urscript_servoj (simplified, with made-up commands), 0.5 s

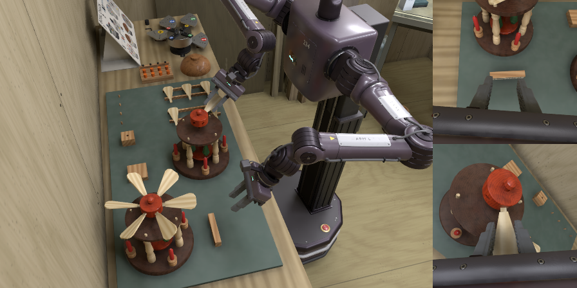R joints 119 11 -104 121 -84 -19 -26, 462 -5 234, 66 -2 -75, 55 -68 50, 29. L joints 105 90 -103 114 -54 -5 -83, 529 380 196, 59 -16 -79, -26 -97 0, 37. Torso joints 771. Base. Camera 810 979 1127, -24 -65 -72, -94 35 0
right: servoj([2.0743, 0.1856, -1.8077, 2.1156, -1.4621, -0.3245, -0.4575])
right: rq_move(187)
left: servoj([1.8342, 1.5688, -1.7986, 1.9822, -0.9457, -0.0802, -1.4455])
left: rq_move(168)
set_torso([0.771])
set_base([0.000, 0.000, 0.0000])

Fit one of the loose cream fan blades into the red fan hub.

right: servoj([2.1905, -0.0032, -1.8811, 2.0201, -1.4614, -0.1594, -0.2121])
right: rq_move(255)
left: servoj([1.8343, 1.5662, -1.7986, 1.9830, -0.9462, -0.0818, -1.4432])
set_base([0.000, 0.000, 0.0001])
